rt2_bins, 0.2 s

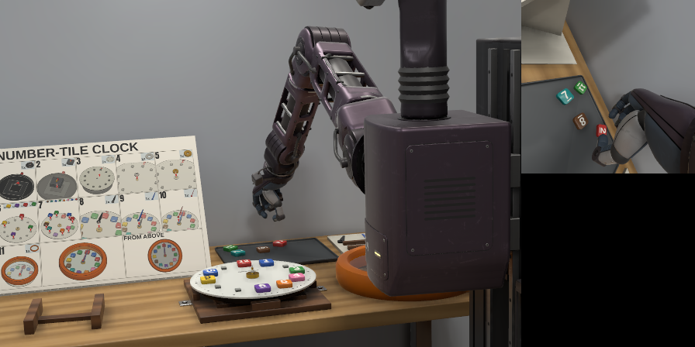R 172 -708 855, -18 -9 -98, 45 -89 0, 18, tips 14 18 90, 14 61 92, 6 37 62, -9 34 55, -18 33 50. Base. Camera 391 1105 1276, -11 -98 -17, -99 12 -4

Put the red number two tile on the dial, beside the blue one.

0 119 107 115 125 134 177 198 128 128 128 128 128 128 128 128 128 128 128 128 128 128 128 128 128 128
